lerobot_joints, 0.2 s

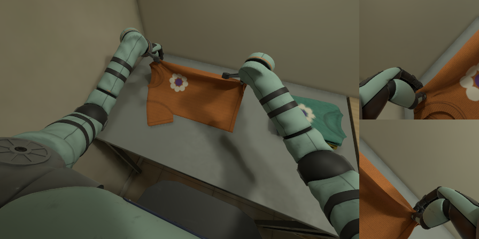R joints 57 8 -34 70 31 -88 73, 629 -11 115, 14 0 -99, 99 0 14, 0, tips 13 36 102, 17 48 105, 4 48 104. L joints 37 33 0 79 51 -79 27, 628 362 113, 13 0 -99, -99 0 -13, 0, tips 13 -38 102, 18 -48 104, 4 -47 103. Torso joints 275. Base. Head 22 53. Camera 109 30 588, 47 23 -85, 38 -92 -3
{"right_j1.pos": 57.1, "right_j2.pos": 8.0, "right_j3.pos": -33.9, "right_j4.pos": 70.3, "right_j5.pos": 30.6, "right_j6.pos": -88.0, "right_j7.pos": 72.8, "right_grip.pos": 0, "right_thumb_x.pos": 13.5, "right_thumb_y.pos": 35.7, "right_thumb_z.pos": 102.4, "right_index_x.pos": 17.3, "right_index_y.pos": 48.0, "right_index_z.pos": 104.8, "right_middle_x.pos": 4.3, "right_middle_y.pos": 47.7, "right_middle_z.pos": 104.3, "left_j1.pos": 37.1, "left_j2.pos": 33.0, "left_j3.pos": 0.2, "left_j4.pos": 79.0, "left_j5.pos": 50.9, "left_j6.pos": -78.7, "left_j7.pos": 27.4, "left_grip.pos": 0, "left_thumb_x.pos": 13.1, "left_thumb_y.pos": -37.7, "left_thumb_z.pos": 101.8, "left_index_x.pos": 17.9, "left_index_y.pos": -48.5, "left_index_z.pos": 104.5, "left_middle_x.pos": 3.6, "left_middle_y.pos": -46.5, "left_middle_z.pos": 103.4, "t1.pos": 275.3, "forward.pos": 0.0, "left.pos": 0.0, "turn_left.pos": 0.0, "pan.pos": 22.4, "tilt.pos": 53.3}

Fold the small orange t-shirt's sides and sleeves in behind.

{"right_j1.pos": 57.8, "right_j2.pos": 8.9, "right_j3.pos": -34.8, "right_j4.pos": 70.5, "right_j5.pos": 31.8, "right_j6.pos": -88.3, "right_j7.pos": 73.5, "right_grip.pos": 0, "right_thumb_x.pos": 17.5, "right_thumb_y.pos": 65.4, "right_thumb_z.pos": 84.1, "right_index_x.pos": 16.4, "right_index_y.pos": 24.8, "right_index_z.pos": 92.4, "right_middle_x.pos": 4.3, "right_middle_y.pos": 36.9, "right_middle_z.pos": 98.7, "left_j1.pos": 37.2, "left_j2.pos": 32.9, "left_j3.pos": 0.1, "left_j4.pos": 79.4, "left_j5.pos": 50.6, "left_j6.pos": -78.7, "left_j7.pos": 27.7, "left_grip.pos": 0, "left_thumb_x.pos": 17.6, "left_thumb_y.pos": -65.6, "left_thumb_z.pos": 83.8, "left_index_x.pos": 16.3, "left_index_y.pos": -26.5, "left_index_z.pos": 93.2, "left_middle_x.pos": 4.1, "left_middle_y.pos": -37.4, "left_middle_z.pos": 98.6, "t1.pos": 275.4, "forward.pos": 0.1, "left.pos": 0.0, "turn_left.pos": 0.0, "pan.pos": 22.4, "tilt.pos": 53.3}
